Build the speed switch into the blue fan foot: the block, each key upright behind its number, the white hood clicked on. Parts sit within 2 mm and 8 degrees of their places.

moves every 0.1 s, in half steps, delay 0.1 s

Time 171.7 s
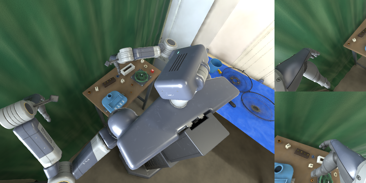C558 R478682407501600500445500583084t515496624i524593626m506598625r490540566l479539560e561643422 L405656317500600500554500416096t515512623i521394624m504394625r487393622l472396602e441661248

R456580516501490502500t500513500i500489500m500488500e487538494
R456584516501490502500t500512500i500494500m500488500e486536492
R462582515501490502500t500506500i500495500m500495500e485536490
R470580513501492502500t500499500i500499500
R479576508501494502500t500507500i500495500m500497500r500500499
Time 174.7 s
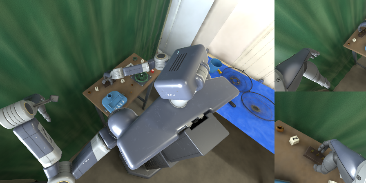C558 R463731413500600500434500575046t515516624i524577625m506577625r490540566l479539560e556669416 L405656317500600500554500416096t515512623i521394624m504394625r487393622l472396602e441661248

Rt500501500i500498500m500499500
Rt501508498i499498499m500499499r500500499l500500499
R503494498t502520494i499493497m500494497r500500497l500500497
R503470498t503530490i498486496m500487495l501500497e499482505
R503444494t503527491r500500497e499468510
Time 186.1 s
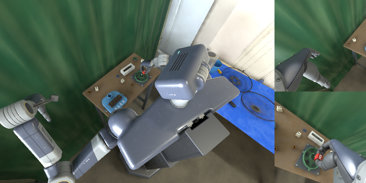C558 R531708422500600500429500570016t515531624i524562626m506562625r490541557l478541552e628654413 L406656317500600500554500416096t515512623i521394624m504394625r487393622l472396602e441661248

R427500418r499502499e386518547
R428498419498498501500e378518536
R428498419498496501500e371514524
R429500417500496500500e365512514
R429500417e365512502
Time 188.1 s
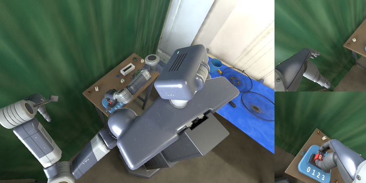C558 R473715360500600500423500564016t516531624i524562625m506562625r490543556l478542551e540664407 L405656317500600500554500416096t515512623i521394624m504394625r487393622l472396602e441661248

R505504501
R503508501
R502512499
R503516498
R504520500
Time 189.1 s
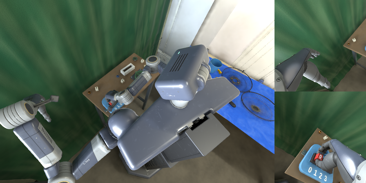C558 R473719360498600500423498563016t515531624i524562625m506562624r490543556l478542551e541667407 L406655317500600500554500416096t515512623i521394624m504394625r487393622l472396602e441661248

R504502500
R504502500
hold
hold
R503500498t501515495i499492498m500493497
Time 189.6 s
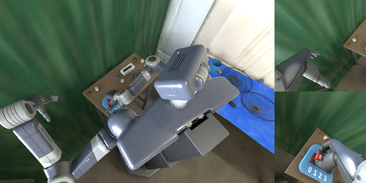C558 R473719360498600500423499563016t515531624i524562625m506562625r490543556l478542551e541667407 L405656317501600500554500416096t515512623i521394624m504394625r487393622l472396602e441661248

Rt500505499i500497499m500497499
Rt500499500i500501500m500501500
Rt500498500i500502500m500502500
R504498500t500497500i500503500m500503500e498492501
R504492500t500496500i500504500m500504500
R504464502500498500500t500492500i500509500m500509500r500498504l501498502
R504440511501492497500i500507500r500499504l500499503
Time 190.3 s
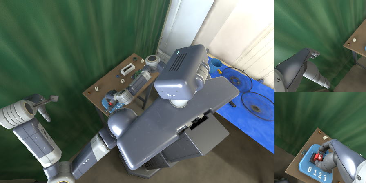C558 R474718360499600500423499563023t515528624i524566625m506565625r490543556l478542551e541665407 L405656317501600500554500416096t515512623i521394624m504394625r487393622l472396602e441661248

R513448539501472497500r500498507l501498506e546468543
R523470568499450498500r500500504l500499504e595472568
R527486583500442500500r500500504e620482567
R528494585500440500500r500500502l500500502e623484553
R528500581500440500500r500500502
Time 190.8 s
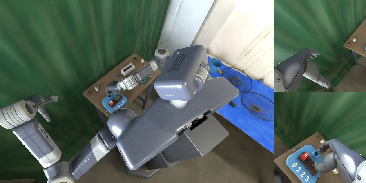C558 R478708375500600500405500531037t515521624i524572625m506573625r490541563l478539557e565658422 L406655318501600500554500416096t515512623i521394624m504394625r487393622l472396602e441661248

R525500580500440500500r500500502
R523498577500442500500l501500501e581480516
R523498577500444500500r500499501l501500501e560490507
R524498578500444500500r500499501e542512501
R524500578499442503500e521524497
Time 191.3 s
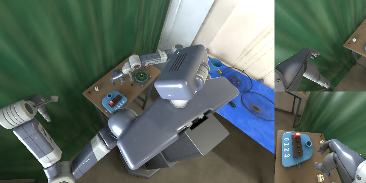C558 R484708397501600500403501477037t515521624i524573625m506573625r490541566l479539559e585656426 L405655317501600500554500416096t515512623i521394624m504394625r487393622l472396602e441661248

R525508576499440503500e501532495
R526520573500440500500
R521540560500452500500
R513560539501468502500
R508566518503484501500
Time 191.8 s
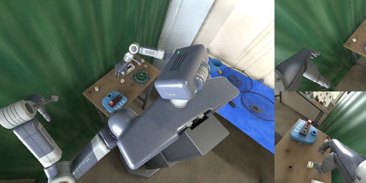C558 R489713415500600499423500436037t515521624i524573625m506573625r490540566l479540559e583663424 L405656317500600500554500416096t515512623i521394624m504394625r487393622l472396602e441661248

R506558506502494499500e489522493
R504536500
hold
R502502499
hold
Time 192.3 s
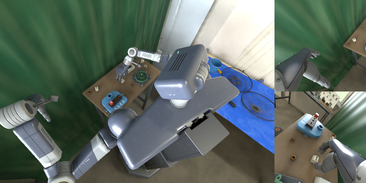C558 R490725418500600500428500430037t515521624i524573625m506573625r490540566l479540559e581669422 L405656317500600500554500416096t515512623i521394624m504394625r487393622l472396602e441661248

Rt500501500i500498500m500499500
R504508500t500503500
R505522501501500502500t500500501i500499500
R505528501t500504500i500498500m500498500
R503528501t499500500i499500500m500499500
R502520499t500501500i499500500m500499500
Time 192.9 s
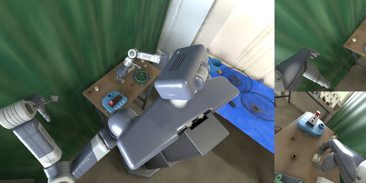C558 R491730418500600500428500431033t515523624i524570625m506572625r490540566l479540559e581672421 L405656317501600500554500416096t515512623i521394624m504394625r487393622l472396602e441661248

Ri500501500
hold
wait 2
R503500498t500502500i500498500m500499500
R503502498500502500500t500510500i500490500m500490500
Rt500503500i500499500m500499500
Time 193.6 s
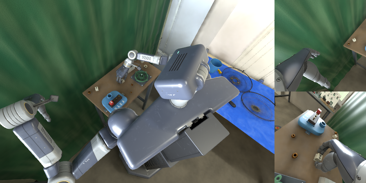C558 R490732418500600500428500431031t515524625i524570625m506571625r490540566l479540559e581673421 L405656317501600500554500416096t515512623i521394624m504394625r487393622l472396602e441661248

Rt501510498i499495499m500496499r500500498l500500499
Rt500504500i500494500m500495500r501500500l500500501
R502494499i500495500m500496500r500500501
R502470499t500498500i500501500m500501500r500500501e500482507
R502442499500498500500t501509497i499499499m500499499r500500499l500500499e502470511
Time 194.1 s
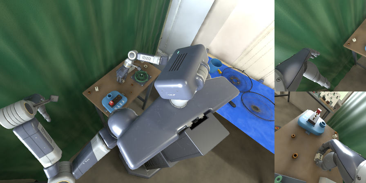C558 R490731418500600500428500431019t515530625i524563626m506564626r490540566l479539560e582671421 L405656317501600500554500416096t515512623i521394624m504394625r487393622l472396602e441661248

R501420495500494500500t502517494i499495498m499495498r500500497l500500497e498460513
R499410487500488500500t502520493i499491497m499491496l501500497e491456512
R494420466500470500500t501517494i499490497r500500497e472462507
R491442448500454500500t501517494i499489497m500490496r500500497l501501498e453470502
R487468441500448500500t501518494l500500498e440480496
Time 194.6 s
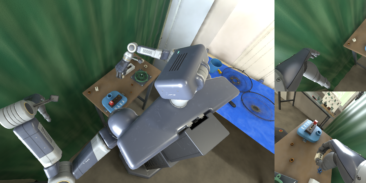C558 R490712414500600500436500423016t516533623i523564625m506564624r490540563l479539557e579662424 L406655317500600500554500416096t515512623i521394624m504394625r487393622l472396602e441661248

R487486441500446500500r500500497l500500498e434490490
R488494440499446498500r500500497l500500498e431494484
R490498439499446498500e433494481
R488500440498446501500r500501497l500501498e431494477
R488500440500446500500e431492473
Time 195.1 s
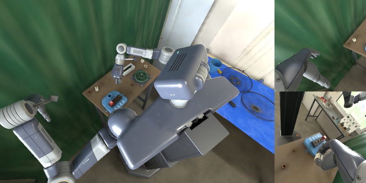C558 R485708396500600500488500401016t515533624i524564625m506564625r490540559l479540554e559659420 L405656317501600500554500416096t515512623i521394624m504394625r487393622l472396602e441661248

R488500440500446500500e428492468
R488498440500446500500r499501499l500501498e431488464
R488500440500446500500
R488500440500446500500
R487498438500446500500t502518494r500501499
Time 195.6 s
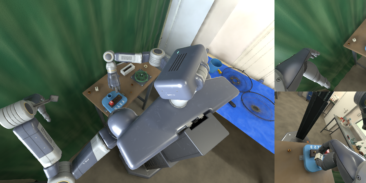C558 R482708381500600500534500406016t515533624i524564625m506564625r490541557l478542551e544656412 L405656317500600500554500416096t515512623i521394624m504394625r487393622l472396602e441661248

R488500440500446500500
R491512445500450500500
R492524454501458502500e455496450
R497532471501476502500
R500532488500490500500
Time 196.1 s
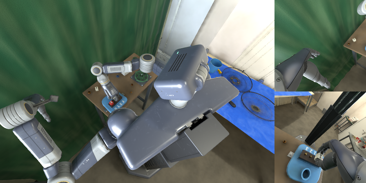C558 R478712365500600500575500434016t516533624i524564625m506564625r490542556l478542551e528656396 L405656317500600500554500416096t515512623i521394624m504394625r487393622l472396602e441661248

R503520498
R503506501
hold
hold
hold
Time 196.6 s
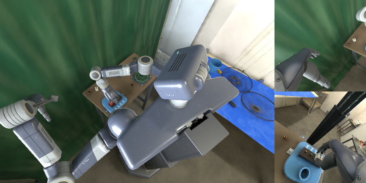C558 R477715365500600500577500436016t516533624i524564625m506564625r490542556l478542551e527657395 L405656317500600500554500416096t515512623i521394624m504394625r487393622l472396602e441661248

hold
R504498500
R506498499
hold
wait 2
R501502502499502498500
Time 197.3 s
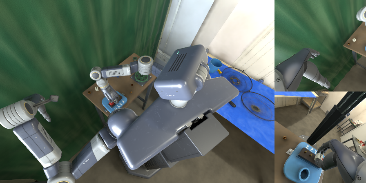C558 R478715365500600500577500436016t516533624i524564625m506564625r490542556l478542551e527657396 L405656317501600500554500416096t515512623i521394624m504394625r487393622l472396602e441661248

R501504502499504494500
R503506501
R502510499499502498500
R503514501
R503516501t503518493i498489496m499492497r500501500
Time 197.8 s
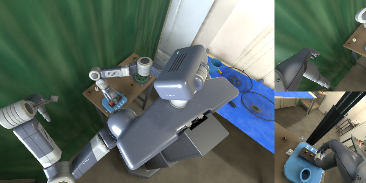C558 R478717365504600499575497434016t516533624i524564625m506564625r490542556l478542551e526658394 L405656317501600500554500416096t515512623i521394624m504394625r487393622l472396602e441661248

R503522501
R502526499
R503522498
Rt501518494i499490497m500492497
R503510501
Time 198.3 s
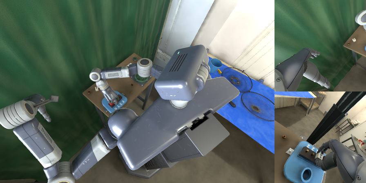C558 R478720365503600499575496434016t516533623i523563625m506563624r490543556l478542551e526660393 L406655317500600500554500416096t515512623i521394624m504394625r487393622l472396602e441661248

R503502501
hold
hold
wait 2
Li501500500r500508501l500501501
Li502500500m501500500r500538496l502520507
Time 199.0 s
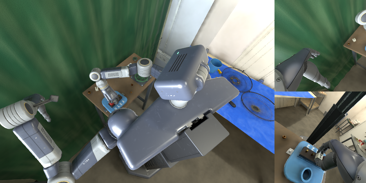C558 R478719365504600499575496434016t516533623i524564625m506564624r490543556l478542551e526660393 L405656317500600500554500416096t515512623i521394624m504394625r487393622l472396602e441661248

Lm502500500r502563471l505552499
Li502500500r502555450l507563472
Lr502529450l505543453
Lr501506474l502516460
Ll500501483
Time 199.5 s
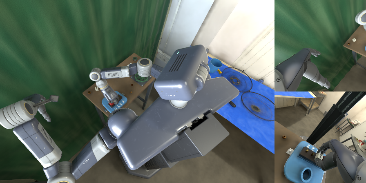C558 R477719365504600499575496434016t516533623i524564625m506564624r490543556l478542551e526660393 L405656317500600500554500416096t515512623i524395624m506394625r489460572l479462571e441661248

Lr501500498l501500497
R504502500t501509498i499495499m500496499 L508508514t500492501i500511501m500508500r500500496l501499497
R503500498t500499500i500499500m500499500 L518524536500504500500t500488501i500515501m500512500
R502500499t500499500i500502500m500502500 L530538559500506500500t500488501i500514500m500512500
Rt500498500i500503500m500503500 L536548574500508500500t500487500i500511500m500512500l500500499
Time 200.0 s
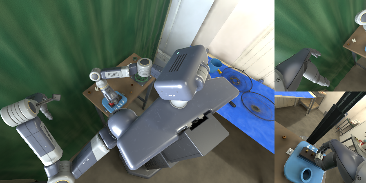C558 R478719365504600499575496434018t516531624i524564625m506564625r490543556l478542551e526660393 L408659323501600500552500415083t515503624i524407626m506403625r490460566l479461560e440664251

Rt500497500i500504500m500504500 L541552583500508500500t500487500i500512500m500512500e485524534
R504498500t500491500i500508500m500508500r500499502l500499501 L541554583500508500500t500487500i500513500m500512500e486524536
R504480500501500502500t499490500r500500504l501497503 L543554582501508502500t500488500i500512500m500512500e486526540
R505450501502502503500t499492501m500505501r500499504l501498505 L543554582501508502500t500489500i500505500m500512500e485526546
R517440513501516506500i500502500r500498506 L541554583501508502500t500497500i500504500m500505500e484524548
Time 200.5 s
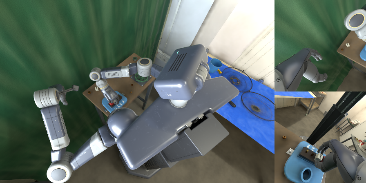C558 R477718365503600499575497434033t516524624i524572625m506572624r490542558l478540552e527659394 L417673343501600500546500411051t515487624i524423625m506419625r490460566l479461560e436669260

R531454530500540504500r500498505l500500502e559486570 L541554583500508500500t500498500m500505500
R542474545501554502500t500499500r500499504l500501503e576500576 L541552583500508500500t500502500i500501500m500501500
R544486548500558500500e587510570 L541552583501508502500t501491499i499504499m500505499r500499499l500500499
R545494546500558500500r500500502l500500503e591516561 L541554583501508502500t500497500i500501500m501501500r500499500
R542496545500558500500e595516552 L540554581503508501500t500491499i500504500m500504499
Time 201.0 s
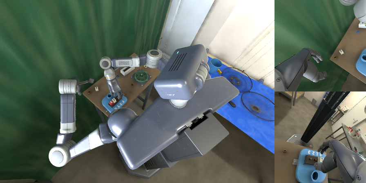C558 R486707375500600500541500409040t515519624i524574625m506574625r490541565l479540558e548658414 L428690369500600499538499408036t515479624i523428625m506428625r490460565l478461560e432676278

R542498545500558500500e597516543 L539554579503508501500t499502500i500498500m500499500r500500501l501500500
R543498547500558500500e597512536 L539554579500508500500
R545496546500558500500e599512528 L537558576500508500500i500498500
R545496546500558500500e597510520 L532564563
R543496547500558500500e598506513 L523570544503504501500
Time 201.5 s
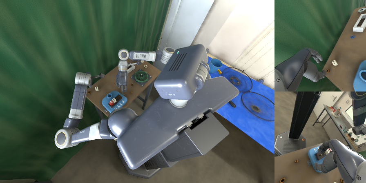C558 R497707388500600500487500401040t515519624i524574625m506574625r490540566l478539559e575661424 L438706390500600499531499405037t515479624i523427625m506428625r490460566l479461559e432681294

R542498545500558500500e595508505 L515572526
R542496545500558500500e596508498 L507568512
R542496545500558500500e590506492 L504558502
R542498545500558500500e587502487 L502540499
R542498545500558500500e582500482 L501516497
